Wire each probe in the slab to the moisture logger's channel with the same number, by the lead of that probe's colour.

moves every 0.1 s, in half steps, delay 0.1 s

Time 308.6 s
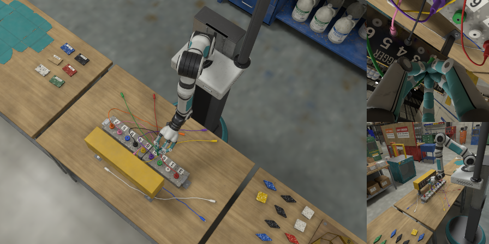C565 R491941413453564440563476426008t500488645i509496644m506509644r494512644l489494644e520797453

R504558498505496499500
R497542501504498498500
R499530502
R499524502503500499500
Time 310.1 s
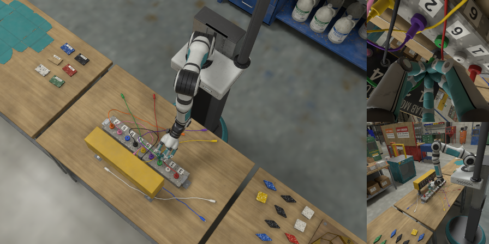C565 R492959411455568442565480427008t500488645i509496644m506509644r494512644l489494644e519815443

hold
hold
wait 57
R500510504502500501500
R500520504
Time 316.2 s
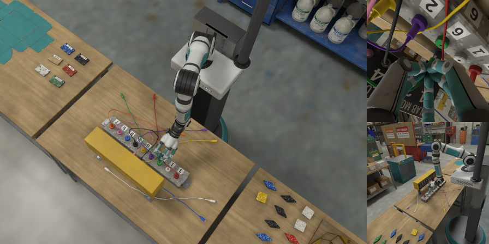C565 R492959411455568442565480427008t500488645i509496644m506509644r494512644l489494644e518815443

R500522504
R499518502
R499514502
R500512504
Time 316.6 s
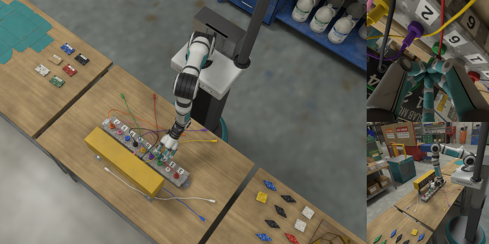C565 R492963411455568442565481427008t500488645i509496644m506509644r494512644l489494644e518819441

R500510504
R499508502
R501506503
R501506505
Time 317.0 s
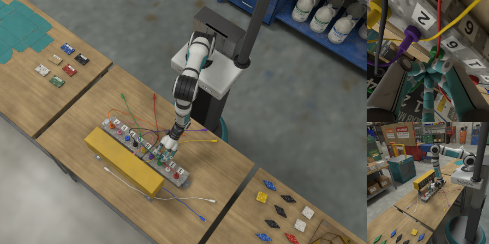C565 R492966411455568442565481427008t500488645i509496644m506509643r494512644l489495644e518822440

Rr503493497
Rt500501499i498501499m500498499r501496498l503503498
Rr501496498
Rt500502499r501495498l504503498
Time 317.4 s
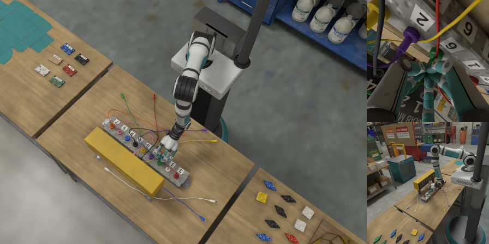C565 R492966412455568442565481427008t500488645i509497644m505509643r494512644l488495644e518822440

Rt500503499i496502498m498497498r502494497l506503497
Rt500504498i495502497m497496497r503493496l507504496
R500502504m497495497
R501506503l507504496
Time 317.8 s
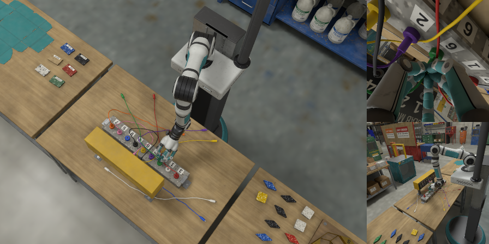C565 R492966412455568442565481427008t500488645i509497644m506509643r493512644l488495645e518822440

R502510504
R502514504
R502514504t500501499i498501499m499498499r502495498l504503498
R501516505t500502499i497501498l505503497
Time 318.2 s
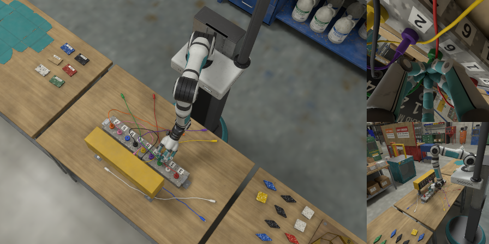C565 R492968411455568442565481427008t500488644i509497644m505508643r492512645l488495645e518824439

R501518505503500499500t500501499i498501499l506503497
R502514508m500498499
R504508509t500502499
R504508509m500497499
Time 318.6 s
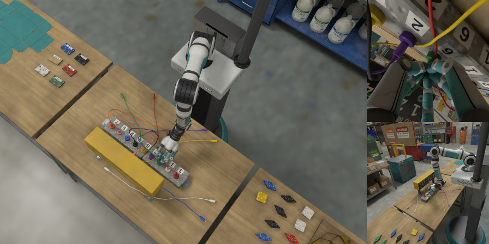C565 R492969412454567442565481427010t500488644i509497644m505509643r491513646l486495646e518826438

R504508509t500503499i496502498m499496498r506492496l509503496
R504508509t500504499i495502497m498495498r507491495l511503495
R504506509t500503498m498495497l511503494
R504506509t500501500i498501499m500498500r506493496l509502496
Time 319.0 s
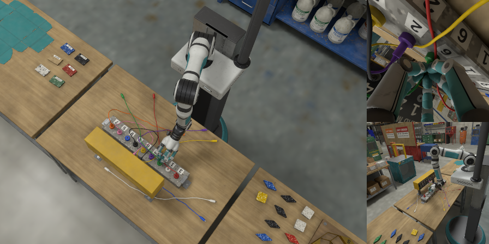C565 R493969412454567442565481427010t500489644i509497644m505509643r489513647l484495647e519826438

Rm501498500
hold
Rt500502499i497501499m500497499
Rl510503495
R502502508t500500499i499500499m501498499r506495496l508502496
R502498508t500495501i505498501m505503501r502499498l503500498
R502494508t500491501i510497502m508507502r499503499l497498499
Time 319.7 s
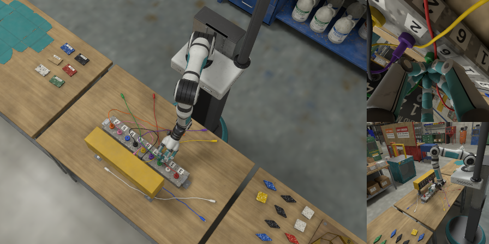C565 R493969413454567442565481427010t500488645i510497644m504509644r489513647l483495647e519826438

R502488508t500491502i510497502m508508503r498504500l495498500
R506476513m505506502r497505501
R514464520r498503501
R522452529
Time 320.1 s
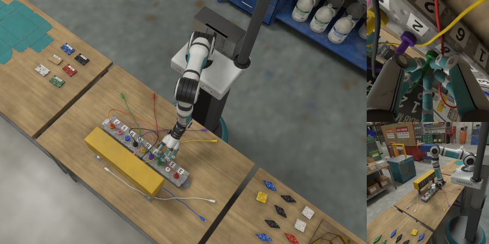C565 R494967414455568442565481427025t500479647i519494646m512516646r488517646l480494647e520823439

R527446537
R521458531
hold
R500496504
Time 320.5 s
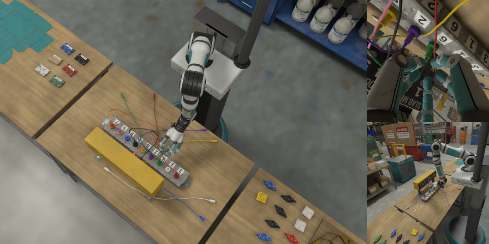C565 R499957420455568442565481427028t500478647i521494647m513517647r487518647l479493647e524814442

hold
hold
R502474508497502498500
R502438513492506498500
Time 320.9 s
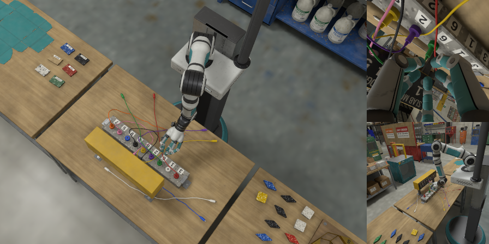C565 R499957420455568442565481427028t500478647i521494647m513517647r487518647l479493647e524813442

R482426508483520493500
R451440497476540486500
R428460488469552482500
R422474482467554481500
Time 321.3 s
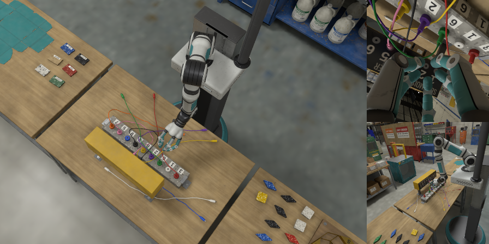C565 R495944421450565442552469420028t500478647i521494647m513517647r487518647l479493647e524802449

R424484488467554481500
R426488496466554482500
R430490508466554482500
R433492519467554481500
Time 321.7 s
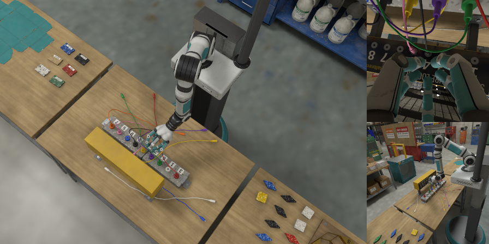C565 R478940418437560450513445418028t500478647i521494647m513517647r487518647l479493647e518801451

R439494529467554481500
R442494536466554482500
R446494540465554484500
R450496542465554484500
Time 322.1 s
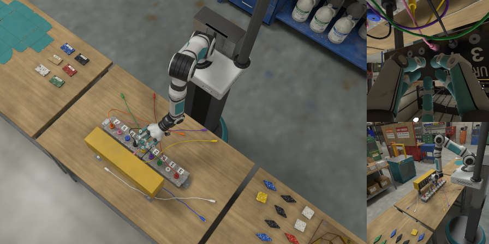C565 R464939424428558463474427437028t500478647i521494647m513517647r487518647l479493647e512801453

R452496546466554487500
R454496547465554489500
R458498547463554488500
R460498548462554489500
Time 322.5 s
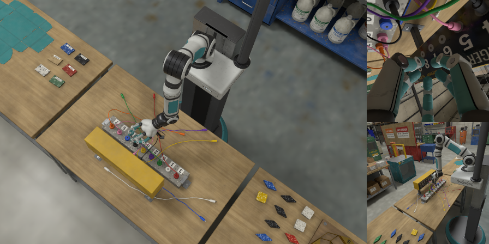C565 R454938433422558478448419473028t500478647i521494647m513517647r487518647l479493647e507801456

R462498549463554492500
R463498550464554495500
R466500550464554495500
R466502550463554497500
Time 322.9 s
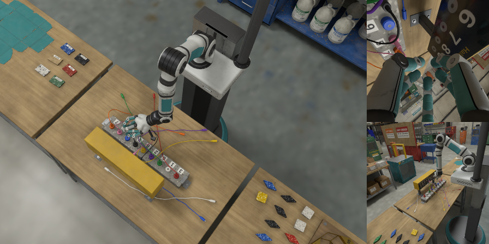C565 R446938443420559493441422518028t500478647i521494647m513517647r487518647l479493647e502800459

R467504552462554498500
R470508554463554499500
R473508554464554502500
R473510554464554502500
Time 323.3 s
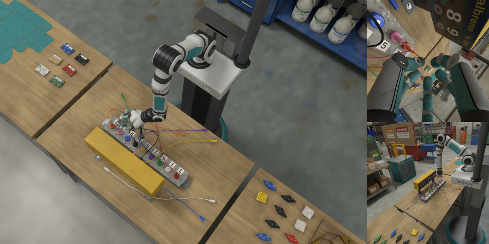C565 R439940454421561508455434560028t500478647i521494647m513517647r487518647l479493647e497801462

R477512556463554504500
R481516556465554505500
R484518558466556506500
R486520559467556509500
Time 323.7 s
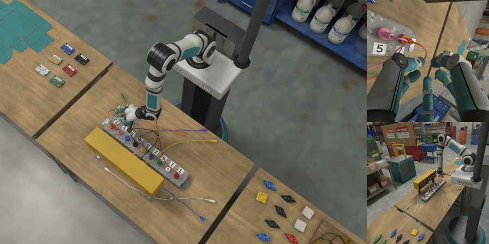C565 R434943466426563523487453588028t500478647i521494647m513517647r487518647l479493647e491803464

R491524559469556510500
R495528560469556510500
R499530562471558511500
R501532561472558512500
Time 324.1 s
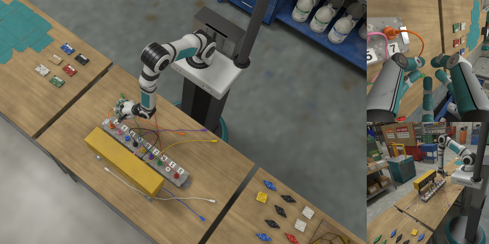C565 R432948479434566537528476593028t500478647i521494647m513517647r487518647l479493647e485806467

R506538561474558513500
R509540563475558515500
R508542565476560516500
R507546567476560516500
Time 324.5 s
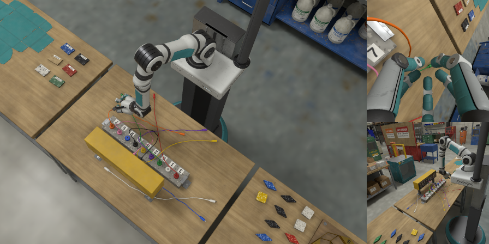C565 R433956492447569549566498575028t500478647i521494647m513517647r487518647l479493647e478812470

R504554565478560517500
R503562562483558518500
R500564551487546514500
R497558533493526508500
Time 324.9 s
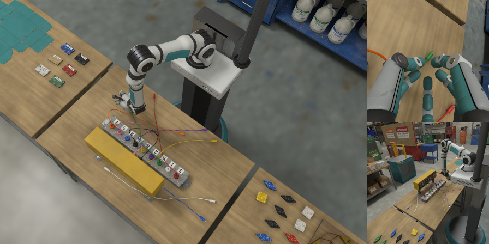C565 R435968506462571559591517538028t500478647i521494647m513517647r487518647l479493647e469822475

R496542519498512503500
R499526509500504500500
R500510504
R501502503
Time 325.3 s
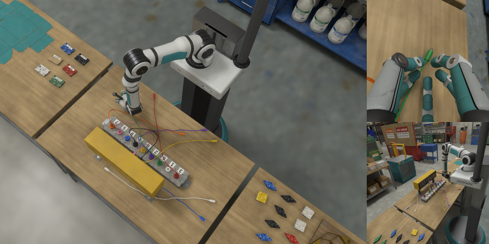C565 R434978511468572562594521525028t500478647i521494647m513517647r487518647l479493647e464832478

hold
hold
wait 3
R503498499
hold
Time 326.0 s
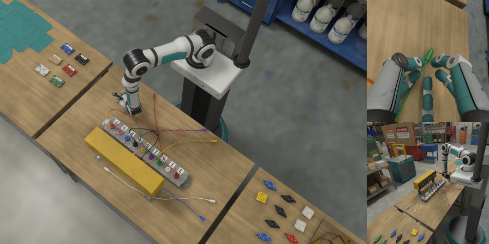C565 R434978511468572562594521525028t500478647i521494647m513517647r487518647l479493647e464832478

hold
hold
R495508516
R490516529
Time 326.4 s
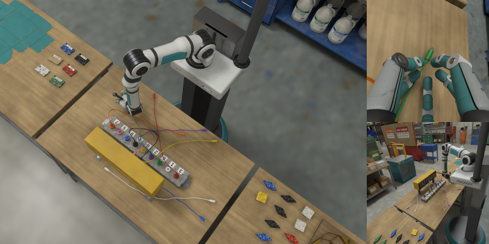C565 R434978511468572562594521525028t500478647i521494647m513517647r487518647l479493647e464832477

R488520537497498501500
R487518534
R489520526
R494520515
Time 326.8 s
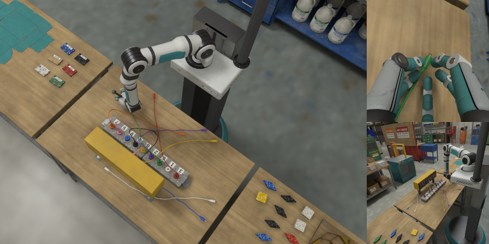C565 R432982517467572561594521526028t500478647i521494647m513517647r487518647l479493647e460835483

R497518505
R501514503
R502508501
Rt500503500i498500500m499498500r500499500l501501500
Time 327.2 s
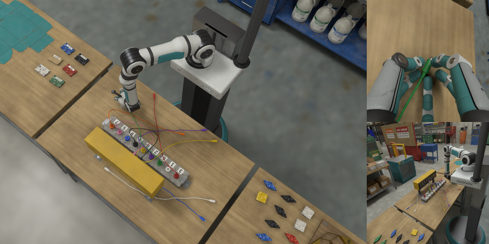C565 R430986519467572561594521526027t500478647i521494647m513517647r488517646l480493646e459839484

R502504501t500506500i495501500m497496500r501497501l503502501
R503504499r501497501l503502501
R503504499t500505500i495502500m496496500r501497501l503502501
R504504500t500502499i498501499m498498499r499499500l500501500
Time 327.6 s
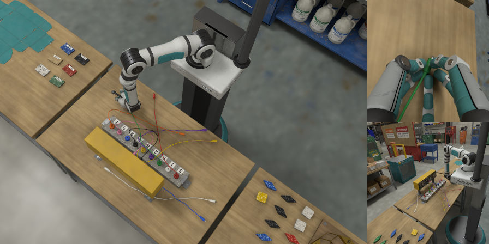C565 R431987519467572561594521526019t500483647i517494647m511515647r491515646l485494646e459840484

R504504500t500505498i495502497m496495497r501496498l504503498
Rt500507496i491503494m494492494r503493495l508504495
R502502501r503493496l507505495
R502502501t500505497i493502496m496494496r503493496l507504495
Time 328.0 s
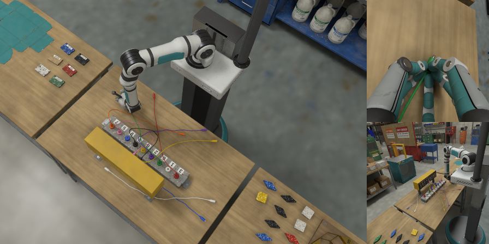C565 R431988518467572561594522526010t500488645i512496644m507510645r494512645l488494645e459841484

Ri495502498l506504496
hold
R502490501
R502480501t500502499i498501499m498498499r500496499l503503498
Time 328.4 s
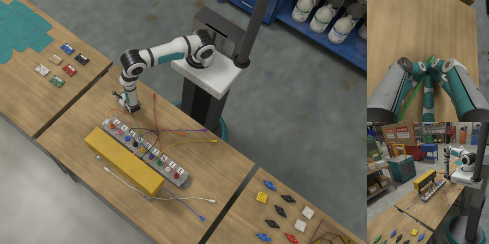C565 R431988518467572561594521526007t500489645i510496644m507509644r495511644l489495644e459841484

R502474501t500503499i496502498m497496498r502494498l505504497
R502470501t500504498i495502497m496495497r502493497l506504496
R502468501r503493496l507504496
R501468503r503493496
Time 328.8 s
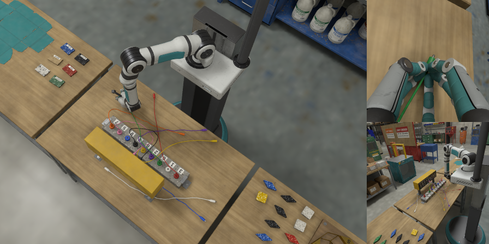C565 R431983518467572561594521526007t500489645i510497644m506509644r494512645l489495645e460836484

R501472503t500504498i495502497
R500478500
R502488501
R502494501
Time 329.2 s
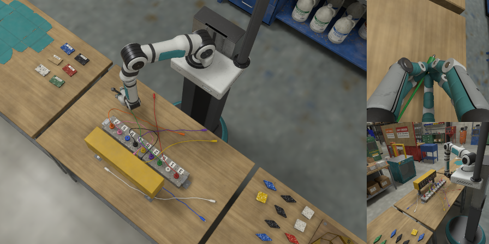C565 R431978518467572561594522526007t500489645i510497644m506509644r494511645l489495645e461831484

hold
hold
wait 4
R503462499499498502500
R505426491499492502500
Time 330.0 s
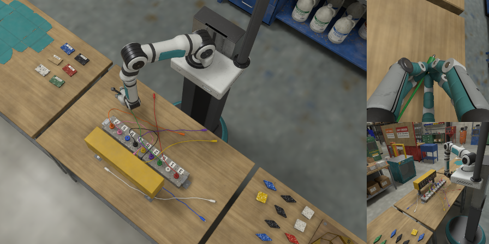C565 R431977518467572561594521526007t500489645i510497644m506509644r494511645l489495645e461830484

R513412466500472500500
R524422440503452495500
R530436425506440494500
R529450422504436493500
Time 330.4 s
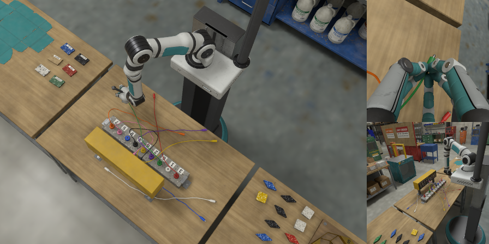C565 R433961511456572553587521544007t500489645i510497644m506509644r494511645l489495645e468814482

R528460421502436492500
R527464423501436494500
R528468421501436494500
R529468419499436495500
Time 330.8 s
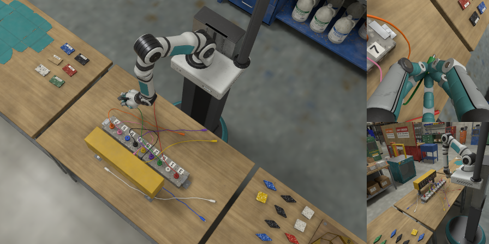C565 R439952493440574530559515580007t500489645i510497644m506509644r494511645l489495645e479804476

R527468418498438496500
R526470416497438498500
R527470411494436499500
R528470410494436499500
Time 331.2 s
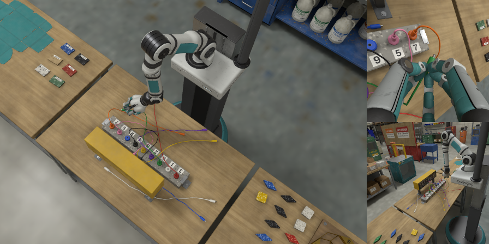C565 R444946474435576500517514597007t500489645i510497644m506509644r494511645l489495645e487796475

R528472405493436500500
R527474398492436502500
R527482391491436504500
R525492390493438505500
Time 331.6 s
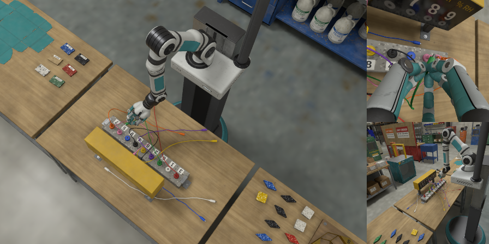C565 R451940453442575468471518594007t500489645i510497644m506509644r494511645l489495645e491791477

R516522405494450503500
R503550428497466501500
R494558459499482497500
R492548482
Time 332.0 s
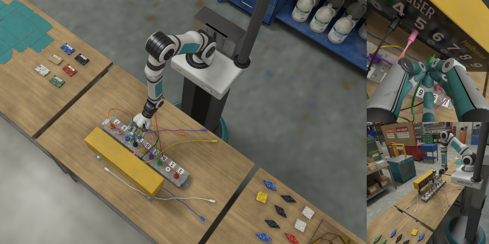C565 R455944432456572447440520577007t500489645i510497644m506509644r494511645l489495645e489797471

R495532497
R497520501
hold
R499502502501500498500
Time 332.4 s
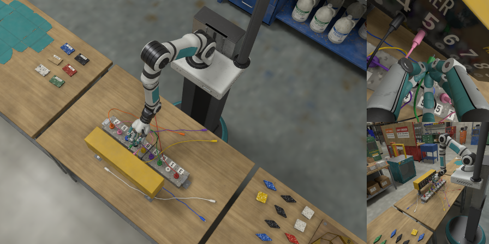C565 R454952429458573446438520575007t500489645i510497644m506509644r494511645l489495645e485805468

hold
hold
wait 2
R498498503
hold
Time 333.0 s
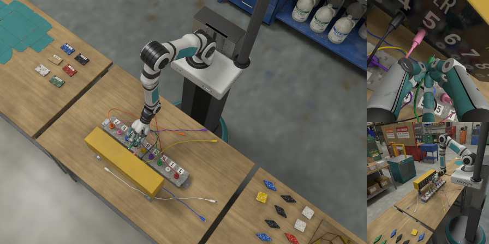C565 R454952429459573446438520575007t500489645i510497644m506509644r494511645l489495645e485805468

hold
R501498503
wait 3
R493496496
R487494490
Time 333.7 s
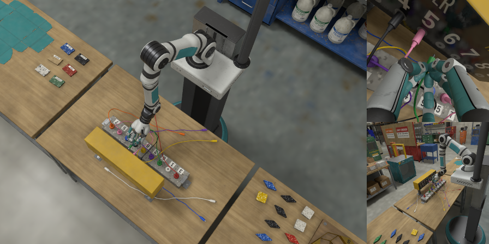C565 R454952429459573446438520576007t500489645i510497644m506509644r494511645l489495645e485805468

R486494487
R489496487
R491498488
R492498490
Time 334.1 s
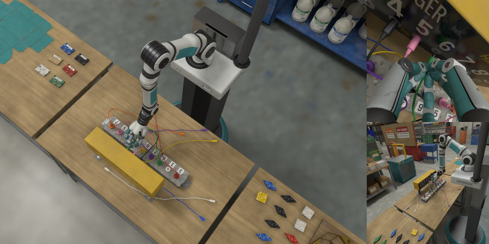C565 R451951425459573446438521575007t500489645i510497644m506509644r494511645l489495645e485804468

R492498493
R495498497
R495498497
R496496495
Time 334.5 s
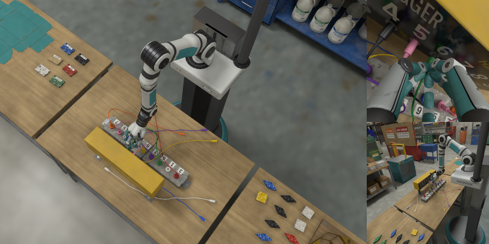C565 R450952424459573446438520576007t500489645i510497644m506509644r494511645l489495645e485805468

R496496495t500504498
hold
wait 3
R496498495
R493498491
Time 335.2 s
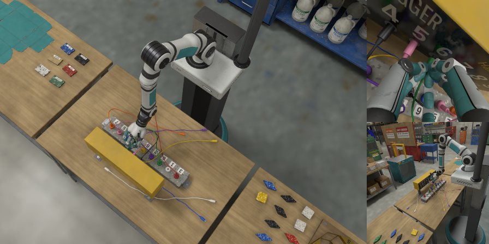C565 R449951424459574446438520576007t500489645i510497644m506509644r494512645l489495645e486805468

R490498489
R488496488
R489494487t500502499i498501499m499497499r502495498l505502498
R489494487
